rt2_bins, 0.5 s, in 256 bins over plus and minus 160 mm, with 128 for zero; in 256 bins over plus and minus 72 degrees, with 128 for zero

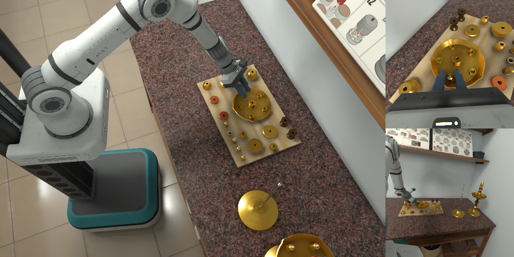R 702 141 50, 52 -41 -75, -61 -79 0, 22. Base. Camera 456 -515 1060, 2 45 -89, 100 -8 -2

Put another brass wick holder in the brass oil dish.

0 109 103 167 128 128 128 187 128 128 128
